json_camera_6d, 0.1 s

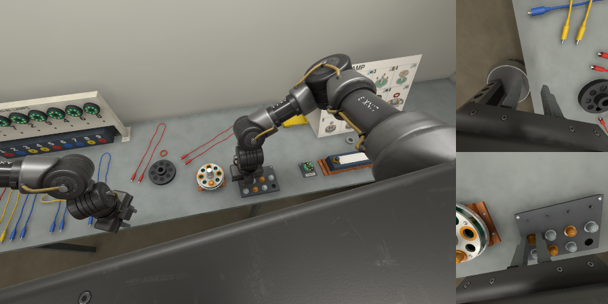R 64 115 760, 0 50 86, 98 -16 9, 16. L -333 222 648, 0 50 86, 20 -85 49, 38. Base. Head -15 60. Camera 1545, 0 -50 -87
{"right": {"position": [0.064, 0.115, 0.760], "rotation": [-0.189, -0.849, 0.493, 0.982, -0.164, 0.093], "gripper": 0.016}, "left": {"position": [-0.333, 0.222, 0.648], "rotation": [-0.979, -0.174, 0.103, 0.202, -0.847, 0.492], "gripper": 0.038}, "base": [0.000, 0.000, 0.000], "head": [-0.263, 1.046]}

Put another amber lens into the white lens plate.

{"right": {"position": [0.064, 0.108, 0.748], "rotation": [-0.189, -0.850, 0.492, 0.982, -0.163, 0.094], "gripper": 0.013}, "left": {"position": [-0.333, 0.223, 0.648], "rotation": [-0.979, -0.174, 0.103, 0.202, -0.847, 0.492], "gripper": 0.038}, "base": [0.000, 0.000, 0.000], "head": [-0.262, 1.046]}
